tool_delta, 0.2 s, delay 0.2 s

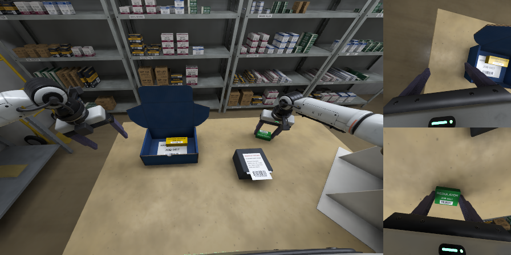R 403 535 471, 7 98 19, -93 -1 37, 75. L -337 415 331, 4 98 22, 92 -12 37, 112. Base. Camera 555, 0 72 70, 100 0 0

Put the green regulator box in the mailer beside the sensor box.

R514539439499500495494 B500500500
